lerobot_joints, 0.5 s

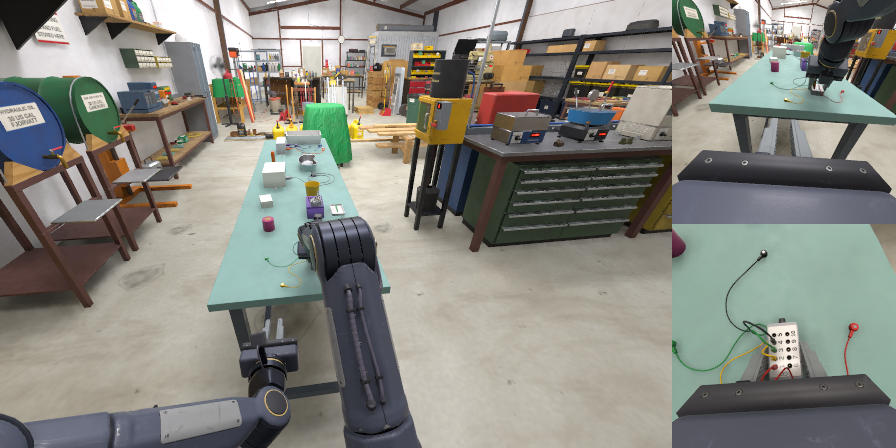R joints 8 38 -30 72 -15 29 25, 597 -556 21, 41 -40 -82, -70 -71 0, 44. L joints -34 63 30 104 27 -61 128, 440 -275 64, 77 -60 -21, -62 -79 -1, 17. Torso joints 409. Camera 36 -67 597, 60 -62 -51, -72 -70 0
{"right_j1.pos": 8.2, "right_j2.pos": 38.3, "right_j3.pos": -30.1, "right_j4.pos": 72.4, "right_j5.pos": -14.7, "right_j6.pos": 29.1, "right_j7.pos": 24.8, "right_grip.pos": 40, "left_j1.pos": -33.6, "left_j2.pos": 63.1, "left_j3.pos": 30.5, "left_j4.pos": 104.5, "left_j5.pos": 27.4, "left_j6.pos": -61.4, "left_j7.pos": 128.3, "left_grip.pos": 15, "t1.pos": 408.7}

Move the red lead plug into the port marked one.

{"right_j1.pos": 31.8, "right_j2.pos": 43.3, "right_j3.pos": -4.7, "right_j4.pos": 53.0, "right_j5.pos": -6.4, "right_j6.pos": 38.1, "right_j7.pos": -12.7, "right_grip.pos": 31, "left_j1.pos": -33.5, "left_j2.pos": 63.1, "left_j3.pos": 30.5, "left_j4.pos": 104.5, "left_j5.pos": 27.5, "left_j6.pos": -61.4, "left_j7.pos": 128.3, "left_grip.pos": 15, "t1.pos": 408.6}
